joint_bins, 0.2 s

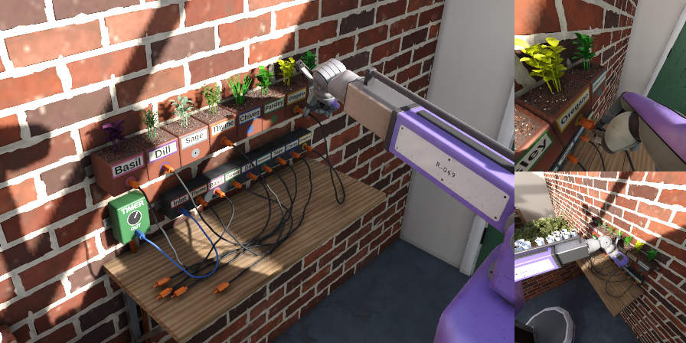R joints 15 96 130 -25 -59 88, 764 -247 263, 53 12 -84, 8 -99 -9, 0, tips 16 44 122, 16 61 122, 6 37 84, -8 30 74, -17 31 66. Torso joints 709. Base. Camera -27 817 878, 58 -62 -53, -73 -68 0

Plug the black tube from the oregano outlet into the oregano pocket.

128 128 130 128 128 128 0 128 128 128 128 128 128 129 128 127 128 127 125 128 127 125 128 128 128 128
